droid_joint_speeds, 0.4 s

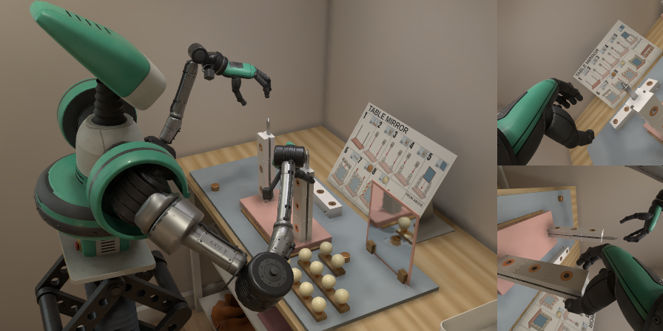R joints 52 42 -46 118 67 -55 -62, 509 -22 248, 71 17 -68, -23 97 0, 65, tips 15 7 125, 24 86 125, 6 86 125, -10 41 63, -22 40 56. L joints 38 20 14 120 36 -100 -16, 526 302 345, 35 1 -94, -89 33 -32, 59, tips 15 -12 124, 21 -86 126, 4 -86 125, -12 -85 121, -27 -85 110. Torso joints 265. Base. Camera -148 -1183 1026, 35 80 -49, 91 -41 -2

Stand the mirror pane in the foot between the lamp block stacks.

[-0.04, 0.10, 0.06, 0.24, -0.08, -0.08, 0.28, 0.33, 0.000, 0.000, 0.000, 0.000, 0.000, 0.000, 0.000, 0.000, 0.000, 0.000, -0.003, 0.003, -0.001, 0.000, 0.004, 0.20, -0.04, -0.12, -0.49, -0.09, 0.05, 0.13, 0.37, 0.000, 0.012, 0.000, 0.000, 0.000, 0.000, 0.000, 0.005, 0.000, 0.000, 0.000, 0.000, 0.000, 0.000, 0.000, 0.000, 0.000, 0.000, 0.000]
